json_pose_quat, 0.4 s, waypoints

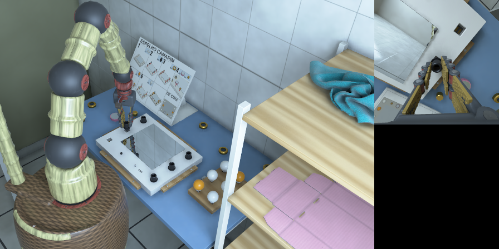R 543 94 82, 1 1 -100, -24 97 0, 23. Base. Camera -645 -665 1307, 70 27 -66, 40 -92 5
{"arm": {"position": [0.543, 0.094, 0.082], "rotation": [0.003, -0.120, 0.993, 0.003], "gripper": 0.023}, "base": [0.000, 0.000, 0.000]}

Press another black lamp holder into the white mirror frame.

{"arm": {"position": [0.544, 0.096, 0.078], "rotation": [0.003, -0.119, 0.993, 0.002], "gripper": 0.015}}
